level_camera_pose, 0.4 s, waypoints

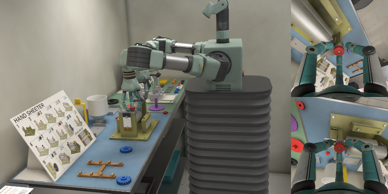R -48 502 1744, 0 100 3, -60 2 -80, 36, tips 0 -26 146, 23 13 147, -23 13 146. L -98 503 1552, 1 100 -1, 93 -2 -37, 37, tips 0 27 147, 23 -13 147, -23 -14 146. Base. Camera 669, -2 28 96, 100 7 0
R488625686500600503440502420036t500500500i500500500m500500500 L475626638501600499593498463037t500500500i500500500m500500500 B500500500

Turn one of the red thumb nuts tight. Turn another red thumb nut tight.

R488626686499600502477502403037t500501500 L475626638502600500600498503037
